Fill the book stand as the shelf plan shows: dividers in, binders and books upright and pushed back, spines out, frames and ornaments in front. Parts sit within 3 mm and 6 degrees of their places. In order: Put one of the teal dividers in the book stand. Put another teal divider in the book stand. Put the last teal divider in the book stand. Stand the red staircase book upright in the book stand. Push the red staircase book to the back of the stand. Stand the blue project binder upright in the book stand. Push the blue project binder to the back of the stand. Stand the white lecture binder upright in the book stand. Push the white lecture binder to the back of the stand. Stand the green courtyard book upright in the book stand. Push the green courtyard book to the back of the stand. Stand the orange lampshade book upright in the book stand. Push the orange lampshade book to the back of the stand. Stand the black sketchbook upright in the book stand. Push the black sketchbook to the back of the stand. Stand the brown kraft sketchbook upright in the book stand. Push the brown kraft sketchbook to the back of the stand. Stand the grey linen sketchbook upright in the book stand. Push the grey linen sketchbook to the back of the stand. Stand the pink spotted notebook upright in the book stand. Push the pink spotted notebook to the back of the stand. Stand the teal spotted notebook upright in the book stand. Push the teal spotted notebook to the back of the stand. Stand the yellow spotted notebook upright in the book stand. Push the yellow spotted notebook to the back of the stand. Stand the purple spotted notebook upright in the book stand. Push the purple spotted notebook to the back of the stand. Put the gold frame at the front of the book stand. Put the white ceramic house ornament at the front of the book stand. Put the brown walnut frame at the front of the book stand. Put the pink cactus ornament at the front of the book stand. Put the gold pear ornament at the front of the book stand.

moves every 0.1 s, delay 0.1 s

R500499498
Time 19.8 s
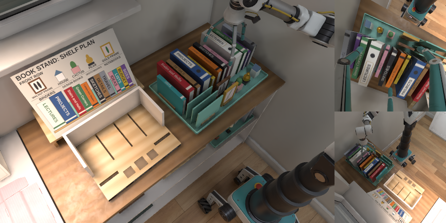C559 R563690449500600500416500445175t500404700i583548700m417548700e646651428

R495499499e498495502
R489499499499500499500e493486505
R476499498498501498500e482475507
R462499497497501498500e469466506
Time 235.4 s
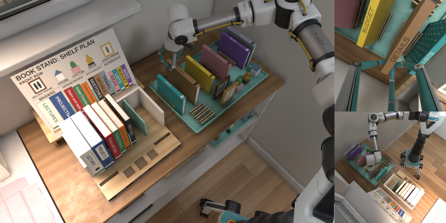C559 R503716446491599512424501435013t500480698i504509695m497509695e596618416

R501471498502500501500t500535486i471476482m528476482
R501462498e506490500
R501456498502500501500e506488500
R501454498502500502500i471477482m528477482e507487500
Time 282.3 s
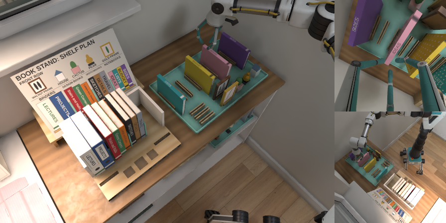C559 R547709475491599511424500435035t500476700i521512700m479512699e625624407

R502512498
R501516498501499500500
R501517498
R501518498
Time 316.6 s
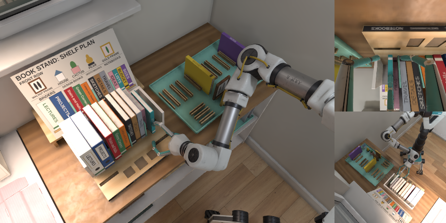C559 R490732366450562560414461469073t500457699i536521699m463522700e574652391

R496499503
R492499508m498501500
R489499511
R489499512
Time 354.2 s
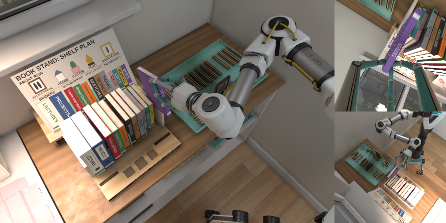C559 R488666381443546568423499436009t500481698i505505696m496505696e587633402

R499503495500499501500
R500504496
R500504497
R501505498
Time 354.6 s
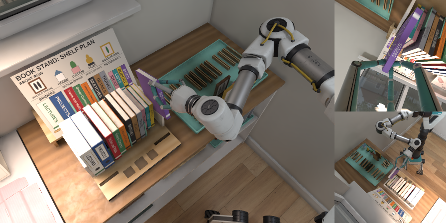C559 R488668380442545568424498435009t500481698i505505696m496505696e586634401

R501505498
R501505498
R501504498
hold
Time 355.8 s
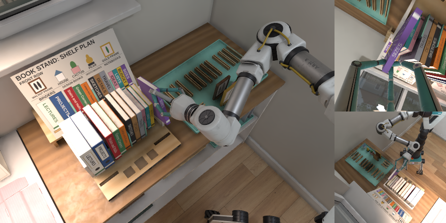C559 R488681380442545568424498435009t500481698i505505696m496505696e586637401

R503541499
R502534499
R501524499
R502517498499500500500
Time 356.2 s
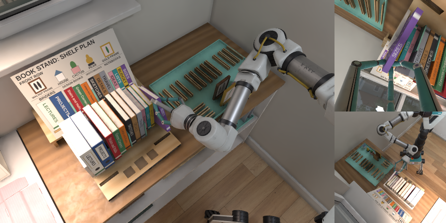C559 R488695381442545568424498435009t500481698i505505696m496505696e586643400

R504510495498500499500
R508506490497500498500
R513508484495500495500e501498501
R517510479493500494500e501498501
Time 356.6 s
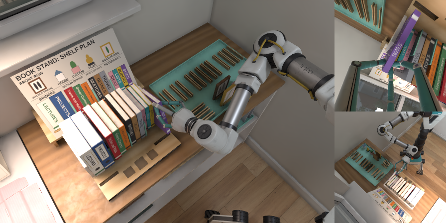C559 R490699379442547566424497435009t500481698i504505696m495505696e586645399

R520513476492500492500
R520514476491500492500
R517513480492500493500
R513510485494500495500
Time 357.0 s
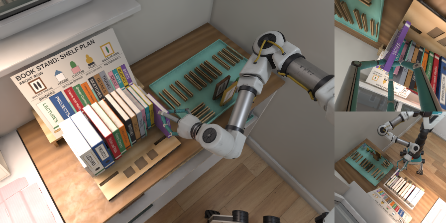C559 R496703371446557562424498436009t500481698i504505696m496505696e585645399

R508506491496500497500m509472490
R504502495498500498500
hold
hold
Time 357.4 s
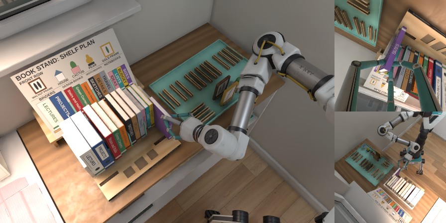C559 R498705368448561560423498436009t500481698i504505697m496505696e586646399

hold
Rt500486500i510506499m490505499
Ri508505498m492505498
Rt500484501i508505497m493505497
R501499499t500482501i513508501m487508501
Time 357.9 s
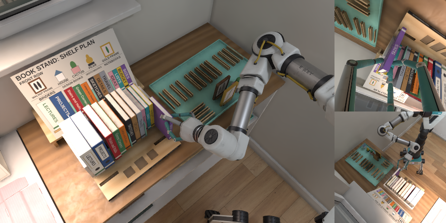C559 R499706368449562559424498436027t500468698i511508695m489508694e585646399

Rt500490501i518510504m481510504
Rt500497501i520510504m480510504
Ri514506503m486507503
Rm493503502
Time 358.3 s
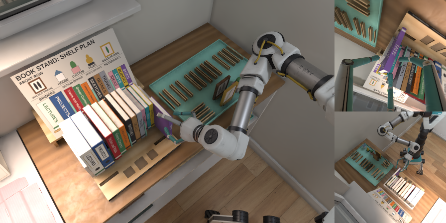C559 R499706368449562559423498436068t500457699i534520698m466520698e585646399

hold
hold
R504502494
R508506489
R515512479
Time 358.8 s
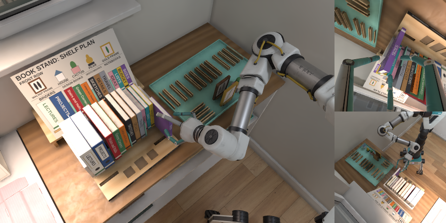C559 R499707367449562559423498436072t500458699i536521699m463521699e585646399

R521516473499501501500
R522523474497504504500
R518527480494508507500e497519492
R512529489492512510500
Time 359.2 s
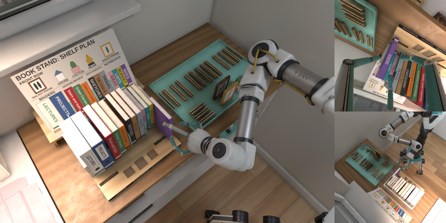C559 R506713359449562559422495438072t500458699i536521699m463521699e583652396

R508529494490514512500
R506530497489515513500
R505529498489514513500
R504527498490513512500
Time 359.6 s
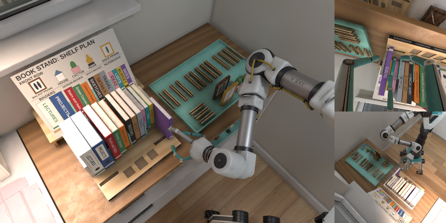C559 R508724357450562560415476453072t500458699i536521699m463521699e583659393

R503523499491511511500
R500516503494508508500
R495509508496505505500
R487504515
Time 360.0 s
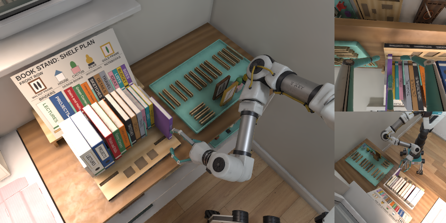C559 R509732358450562560413462467072t500458699i536521699m463521699e585664391

R481500521e503486508
R477499527m498501501
R477499528m497501501
R480499525
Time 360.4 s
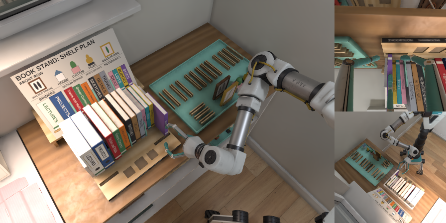C559 R502732366450562561413461469070t500458699i536521699m466520699e586661393

R485499519m496502501
R491498512
Rm496502501
hold
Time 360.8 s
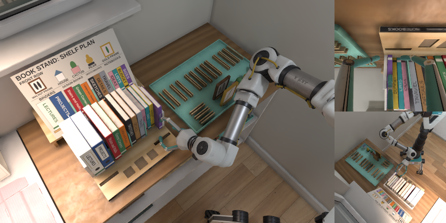C559 R497732372450562560413461469071t500458699i536521699m464521700e587658395

hold
Rm497502500
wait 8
Rm497502500
R500499499
hold
hold
R496499505m497502501
R493499510
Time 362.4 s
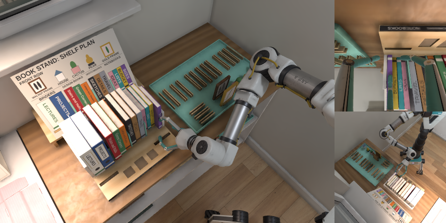C559 R497732372450562560413461469072t500458699i536521699m463521699e587658395

R490499513
R490499513
R492499510
R494499507
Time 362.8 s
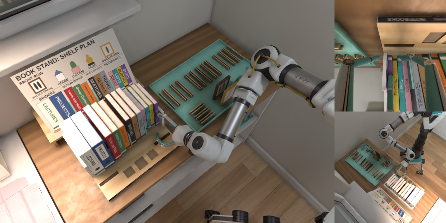C559 R494732376450562560413461469072t500458699i536521699m463522700e587657395

R497499504m498502500
hold
Rm499501500
hold
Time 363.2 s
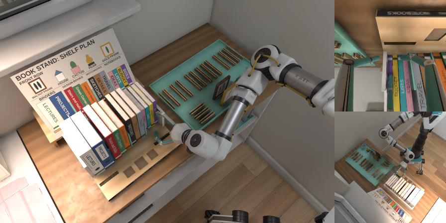C559 R492733378450562560413461468072t500458699i536521699m463522699e587657396

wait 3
Rm499500500
hold
hold
R505498494
R509496488500501500500
R514489480499503499500m500499500e496500499
R516483476497507498500m501499500e491500497
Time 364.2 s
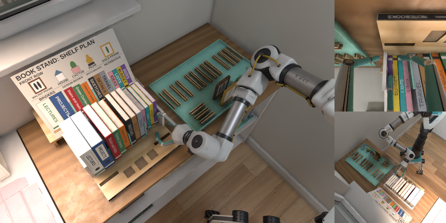C559 R494732376450562560413461469073t500458699i536521699m462522699e588657395

R515486479494512496500e487500495
R514494486492516495500
R515499497491518495500
R518499506490519495500
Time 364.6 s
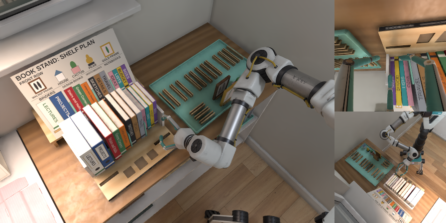C559 R501729370464570562408464488072t500458699i536521699m463521700e583658393

R523494516489519496500
R528489524488519497500
R534483532487519498500
R539479536486518499500
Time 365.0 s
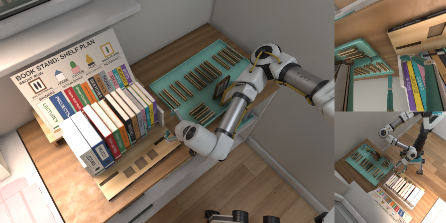C559 R509728376479578559406467510072t500458699i536521699m463521700e586656396

R544475539486517500500
R546474539487516501500
R549474539487515502500
R550475538487515502500
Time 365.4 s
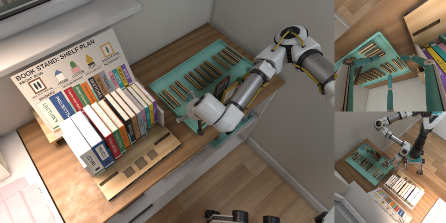C559 R524721389489587548411470534072t500458699i536521699m463521700e604644404

R552476537487514503500
R554478535487514504500
R556480533487513505500
R558482531487513506500e576447483
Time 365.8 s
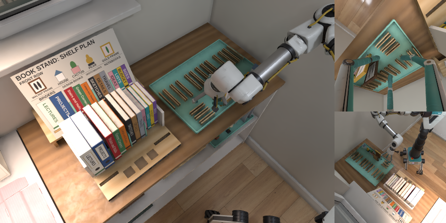C559 R543714402493593535419474553072t500458699i536521699m463521700e628626407

R558485530488513507500
R556489527488512507500
R550494522490510507500
R541499518492508506500
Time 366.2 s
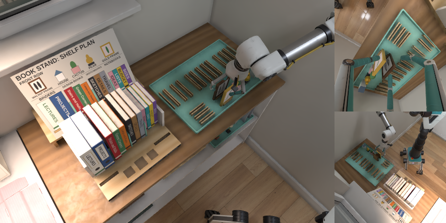C559 R562710412490597523430477568072t500458699i536521699m463521700e653608400

R529503512495506504500
R519506507497504502500
R511506504498502501500
R506506502
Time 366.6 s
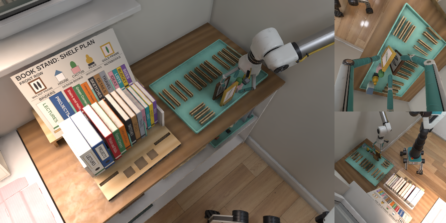C559 R571711416486597517436478574072t500458699i536521699m463521700e664601394

hold
hold
hold
hold
Rt500512501i504503500m496502500
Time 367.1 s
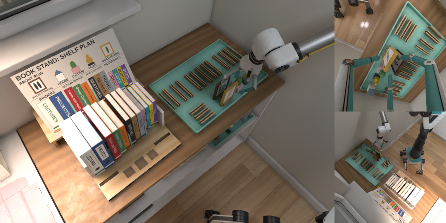C559 R573713416486598517437478574072t500458699i536521699m463521700e665600393

Rt500510502
Rt500511502m497502500
Rt500512500
Rt500514499
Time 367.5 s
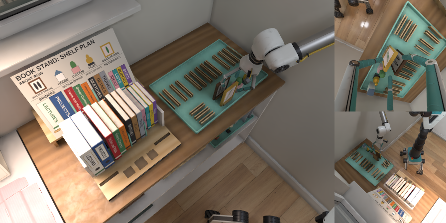C559 R573713416486598517437478574069t500471701i540524699m459523699e665600393

Rt500515499
Rt500512499
hold
hold
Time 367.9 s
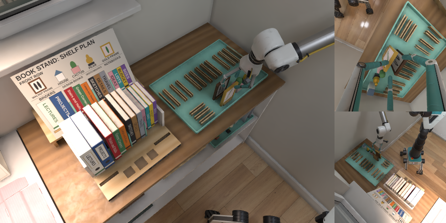C559 R572713416486598517437478574056t500490700i540524699m459523699e665600393

hold
R500503499
R500508500500500501500
R500515500
R500518500
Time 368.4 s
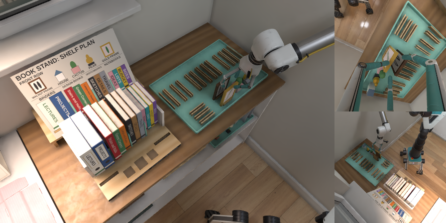C559 R572714416486598517437478574056t500491700i540524699m459523699e664601394

R500519499
R500516499
R500510498
hold
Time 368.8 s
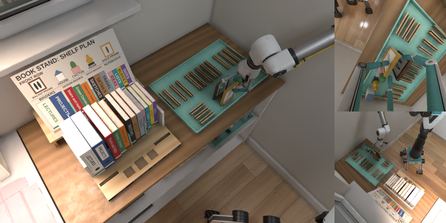C559 R572720417485598517437478574056t500491700i540524699m459523699e662602395

hold
hold
Rt500510496i494496500m507496500
hold
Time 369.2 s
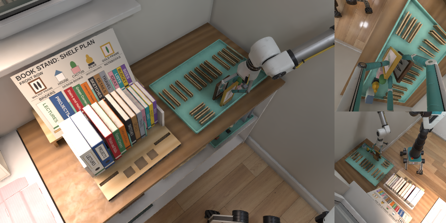C559 R572722416485597517437478574051t500494699i539523699m461522700e661603396

Rt500509496i494496500m507496500
Rt500507498i494497500m506497500
Rt500507498i494496500m507496500
Rt500507498m507495500
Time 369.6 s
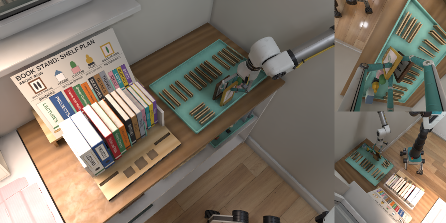C559 R572722416485597517437478574039t500501696i532520699m468520700e661603396

Rt500508497i496494500m507493499
Rt500509496i496492500m506491498
Ri496491499m504490498
Ri495489499
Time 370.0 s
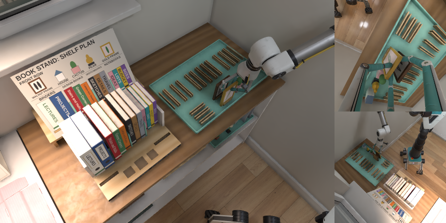C559 R572722416485597517437478574035t500502696i531519700m471519700e661603396

hold
hold
R500492499e502502499
R500483499e507499496
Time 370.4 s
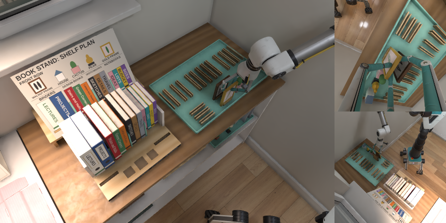C559 R572721416485597517437478574034t500501696i530517700m471518700e662603395

R501468499e511493492
R500456498e513491490
R493447494501501499500e509493493
R483448488501503498500
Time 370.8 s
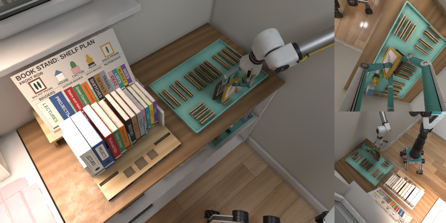C559 R572708416485597517437477574033t500501696i530517700m471518700e666600392

R467465479502504497500
R453485470503506496500
R445503465503506495500
R442512463503506496500
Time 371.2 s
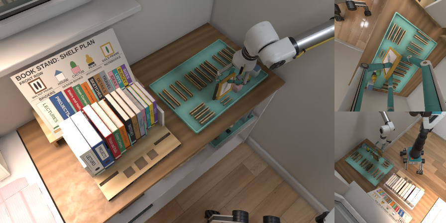C559 R558701408491597521441478577033t500501696i530517700m471518700e654606400

R442516463503506496500
R443517462502505497500
R444516461501503499500
R445513461
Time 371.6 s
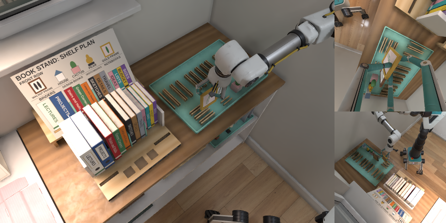C559 R539707395496597523444479580033t500501696i530517700m471518700e628624407

R446507460499498504500
R446500459497495506500
R447495460496493507500e456520494
R447493461496493506500e455518492
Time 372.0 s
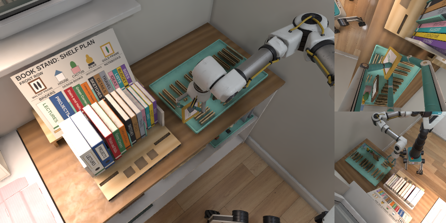C559 R519709382490598520442478579033t500501696i530517700m471518700e609635406

R446496461497494504500e449519488
R447501463499496502500
R455508468500497501500
R466514476500498501500
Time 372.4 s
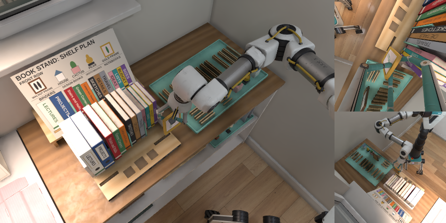C559 R502708370487598517439478576033t500501696i530517700m471518700e595641403

R479516484
R489515491
R496512495
R499508497
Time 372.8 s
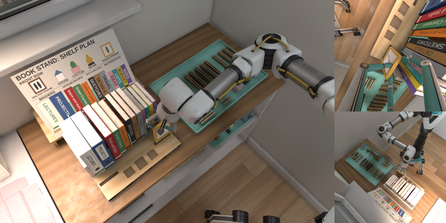C559 R495714365486598517438478575033t500501696i530517700m472518700e585646398

R500504498
hold
hold
hold
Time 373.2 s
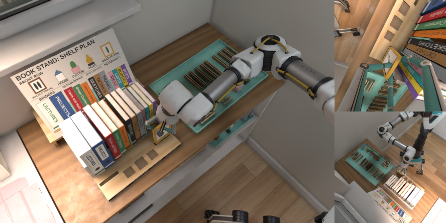C559 R494716365486598517438478575033t500501696i530517700m472518700e584647398

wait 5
R501499499
R501500499501500501500
R502501498501500502500
R502501497501500503500
R502502498
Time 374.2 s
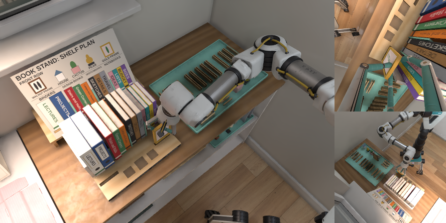C559 R495717365484597517438477575033t500501696i530517700m472518700e585648398

R502503498
R501504499
R501504499
R501505499
